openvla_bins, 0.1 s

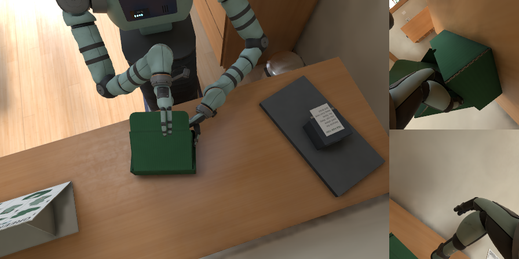R -80 -18 776, 4 84 55, 4 54 -84, 81, tips 13 -11 103, 18 88 105, 3 89 106. L -10 54 935, 7 98 -17, 100 -7 1, 3, tips 13 -31 104, 17 -46 105, 3 -47 103. Base. Camera 983, -3 -34 -94

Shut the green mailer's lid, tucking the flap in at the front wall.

128 128 128 128 128 128 255 128 128 128 128 128 128 128 128 128 127 129 128 128 128 128 28 128 130 128 128 127 128 128 126 128 128 128 128
